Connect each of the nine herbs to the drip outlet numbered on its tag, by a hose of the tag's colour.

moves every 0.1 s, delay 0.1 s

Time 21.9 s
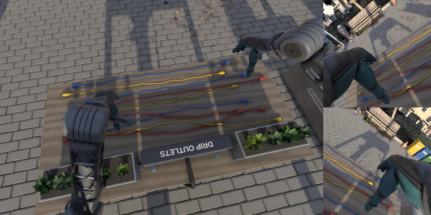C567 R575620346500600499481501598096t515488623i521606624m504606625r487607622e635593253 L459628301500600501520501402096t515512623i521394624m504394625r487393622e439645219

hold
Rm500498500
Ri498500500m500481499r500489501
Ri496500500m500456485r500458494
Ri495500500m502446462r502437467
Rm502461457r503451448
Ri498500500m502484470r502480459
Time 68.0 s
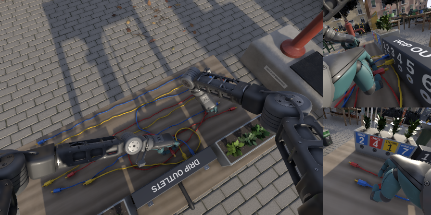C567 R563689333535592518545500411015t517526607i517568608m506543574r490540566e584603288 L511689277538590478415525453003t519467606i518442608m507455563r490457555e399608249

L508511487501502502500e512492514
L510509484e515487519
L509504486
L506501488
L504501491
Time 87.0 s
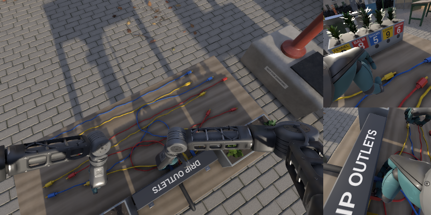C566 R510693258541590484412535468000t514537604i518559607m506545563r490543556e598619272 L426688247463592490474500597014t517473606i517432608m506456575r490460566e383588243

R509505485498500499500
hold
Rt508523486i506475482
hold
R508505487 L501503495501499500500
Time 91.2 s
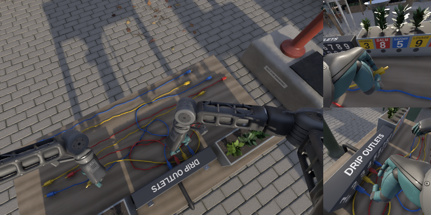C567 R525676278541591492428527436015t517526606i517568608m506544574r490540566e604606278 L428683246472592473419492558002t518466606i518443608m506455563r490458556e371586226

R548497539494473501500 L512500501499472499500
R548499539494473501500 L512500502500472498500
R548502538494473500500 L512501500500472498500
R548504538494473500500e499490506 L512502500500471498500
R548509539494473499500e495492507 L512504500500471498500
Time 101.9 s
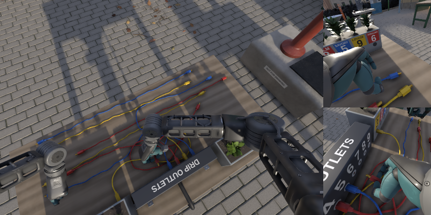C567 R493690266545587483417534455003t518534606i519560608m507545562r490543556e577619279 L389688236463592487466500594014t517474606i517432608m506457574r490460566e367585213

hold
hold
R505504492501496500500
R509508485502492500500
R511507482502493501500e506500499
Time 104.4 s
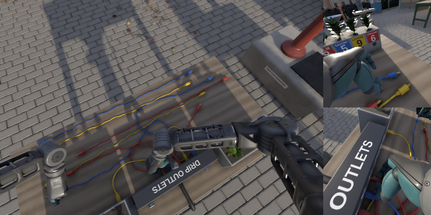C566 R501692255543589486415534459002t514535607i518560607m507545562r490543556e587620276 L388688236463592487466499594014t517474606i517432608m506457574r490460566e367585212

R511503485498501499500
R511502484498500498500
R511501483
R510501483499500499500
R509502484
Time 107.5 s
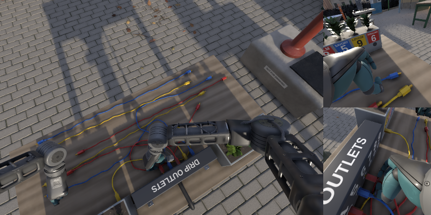C567 R497693259545588484418534454007t512534605i517566609m507545562r490543556e582621277 L389688236463592487466500594014t517474606i517432608m506457574r490460566e367585213

Rt504497501i500499499m500499506r500497506
Rt504497501i500499499m500500506r500497507
Rt504504501i501494499m500500508r500499507
Rt503504501r500500504
R501500499i501495500
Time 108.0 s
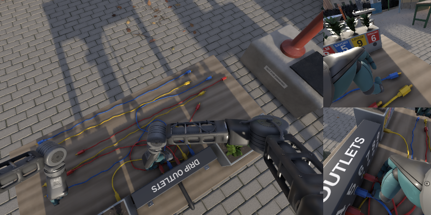C567 R497693259545588484418534454005t517533606i518562608m507544572r490540565e581621277 L389688236463592487466500594014t517474606i517432608m506457574r490460566e367585213

Rt500501500i500495500
Ri500495500
R500500499t500502500i501495500
R501500498t500503500i501495500
R504501495499500499500t501503498i501496498m500500499
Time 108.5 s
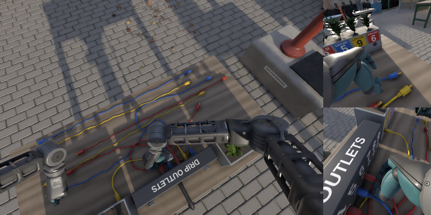C567 R497693259545588484418534454000t517535607i519555608m507544574r490540566e581621277 L389688236463592487466500594014t517474606i517432608m506457574r490460566e367585213

R507501490498499498500t502515490i503486490m500500497r500500498
R510502486t504524483i505478482r500500497
R512502482497499498500t505525482i506476481m500500497r500500497
R512504481m500500497r500500497
R512504481m500500497r500500497
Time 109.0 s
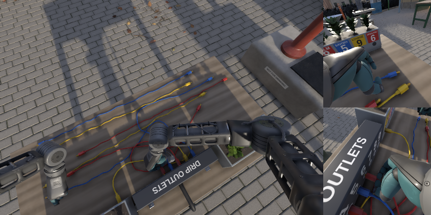C566 R499693258546587483418535454000t517538605i519555607m507544571r490540563e583621276 L388688237463592487466499594014t517474606i517432608m506457574r490460566e367585212

R513503480m500500497r500500497
R513501480i506475481m500500497r500501497
R512502478
R511503478t504524483m500500497r500501498e501500500
R510504479497497498500
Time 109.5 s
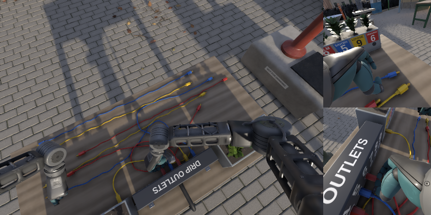C566 R499693257546587483418535454000t517539605i519555607m507544566r490541558e583621276 L388688237463592487466499594014t517474606i517432608m506457574r490460566e367585212

R511506479m500500497r500501498
hold
hold
R504503493499499499500 L492510491501501500500
R498501503500500499500 L481517487503502501500
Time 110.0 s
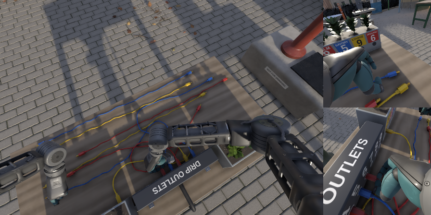C566 R499693257547587483419535453000t517539605i519555607m507544563r490542556e582621277 L388688237463592487466499594014t517474606i517432608m506457574r490460566e367585212

R497500506501500500500 L477521484503502501500
L480520489503501501500
L487519495502501500500
L493517497e503505508
L497513501e503504509
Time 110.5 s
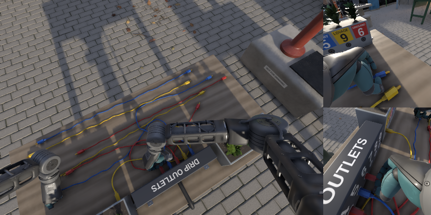C567 R498693258548586483419535453000t517539605i519555608m507544563r490542556e580620278 L379698232462592492468495595014t517474606i517432608m506457574r490460566e366586210

L499509502
hold
R498499505
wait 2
Rt504522485i505477483m500501501 L499501502t500496500i500504501
R499499504t502510493i502490492m500500505r500499504 L499500502
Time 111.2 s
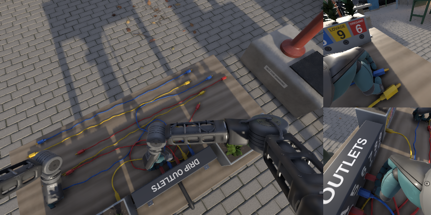C567 R498693258548586483419535453000t517539605i519555608m507544563r490542556e580620278 L378701232462592492468495595013t517473606i518433607m506457574r490460566e367587212

R499499503t500495501i499507499m500498508r500500507 Lt500496500i500504501
R500499502t500489501i498513500m499499508r500499507 Li500504500
Rt499487501i496513500m499500506r500499506 L500500502t500498500i500505500
R500499500t499490501i498508500 Lt500502500
Rt499497500i499502500 Lt500502500i500500501
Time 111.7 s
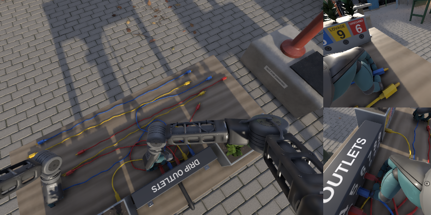C567 R498693258547586483419535453013t517527606i517568608m506543573r490541565e580620278 L378701232462592492468495595006t517469606i518439608m506457574r490460566e367587212

Ri500499500m500500501 Lt501494497i501505497m500500499r500500499
Rt500501500 Lt502486494i502511493m500500497r500500497
Lt502482491i503516490m500500497
R499499501 L501498500t501488495i502511495m500500497r500500497
R495492502 L503488500500499500500t501492497i501507498m500500497r500500497
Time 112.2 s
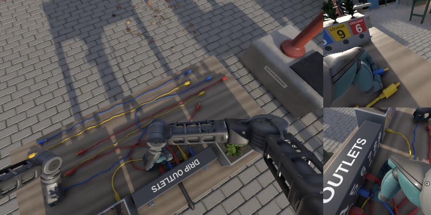C567 R498693258547586483419535453014t517526607i517568607m506543574r490540566e580620278 L378701232462592492468495595002t517467605i519442606m506457571r490460563e367587212

R492483505500499500500 L506477501500496500500t501494497i500506498m500500497
R491474510499495501500 L511471501500487500500i501506498m500500497r500500497
R495471515499490501500 L517472500499477500500t501493496m500500497
R509475520498483502500 L520474500499472500500t501492496i501507497m500500497r500499497
R522482523497477503500 L520477499499471500500t501490495i501509496m500500497
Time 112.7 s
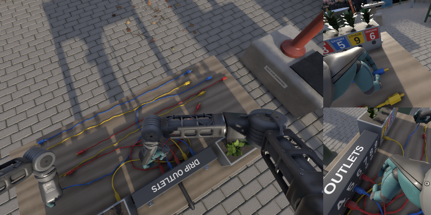C567 R495682263548587487423534445014t517526607i517568607m506543574r490540566e578617281 L384689232465592484448495585002t517467606i519441607m506457566r490460559e365583207

R530487525496473503500 L520481498499471499500t501488494i502510495m500499498r500499498
R530488525496472502500 L520486498499471499500t501493496i501507497m500499498r500499498
R529489525496472502500 L519492498500470499500i501506498m500499499r500499499
R529491525496472502500 L519497497500470499500m500499499r500498499
R530494524495473501500e505485507 L519499497500471499500
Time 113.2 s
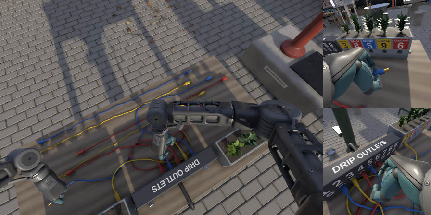C567 R510676277545589503456525414014t517526607i517568607m506543574r490540566e582610285 L394681230479592468412497548003t517467606i518442607m506455563r490458556e363580198

R530497525495473500500 L519500497500471499500
R529498526495472500500 L519502498500471499500
R530500525495472499500 L519504497500471499500
R530500525496472499500 L519506496500471499500
R530502525496472500500 L519508496500471499500
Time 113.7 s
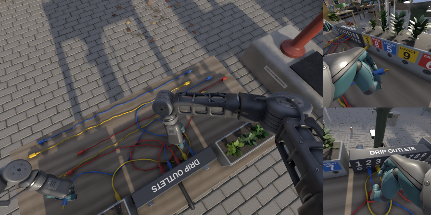C567 R525675290540590516501517401014t517526607i517568607m506543574r490540566e584604288 L405682229499592462400498499003t517467606i518441607m506455562r490456555e363577190

R529504525495472499500e504481508 L519509496500471499500
R530508525495473498500e502480508 L519510496501472500500i501506497
R529512526496473498500e503485505 L517514493501478500500t501491495i501508496
R530516525496472498500 L514517490501485500500t501492495i501507496
R530519525496472497500 L509513492t501493496i501506498
